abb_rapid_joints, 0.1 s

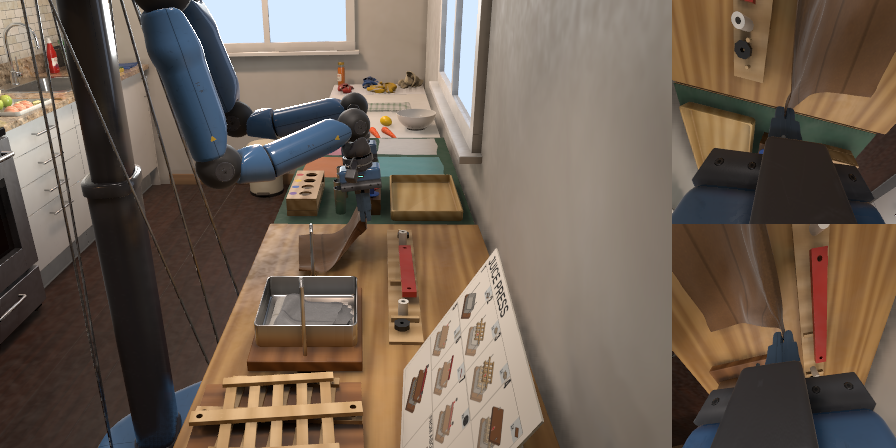R joints -17 5 100 -3 -99 -64, 476 -108 154, 11 -2 -99, 98 -17 11, 3. L joints -12 10 92 0 -96 -89, 515 128 143, 11 -2 -99, -98 17 -11, 2. Torso joints 842. Base. Camera 232 -1426 709, 12 91 -40, 99 -14 -3
T_ROB_R: MoveAbsJ [-16.8,5.3,99.9,-2.9,-99.2,-63.8], vmax, fine, tool0;
T_ROB_R: g_MoveTo 2.8;
T_ROB_L: MoveAbsJ [-11.5,10.2,91.7,-0.1,-95.7,-88.6], vmax, fine, tool0;
T_ROB_L: g_MoveTo 1.9;
Set_torso [842.2];
Set_base [0.0,0.0,0.0];

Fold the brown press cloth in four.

T_ROB_R: MoveAbsJ [-17.7,4.8,106.5,-4.7,-102.6,-63.6], vmax, fine, tool0;
T_ROB_R: g_MoveTo 5.2;
T_ROB_L: MoveAbsJ [-11.7,9.2,99.1,-0.4,-98.6,-88.5], vmax, fine, tool0;
T_ROB_L: g_MoveTo 0.0;
Set_base [-0.2,0.1,0.0];
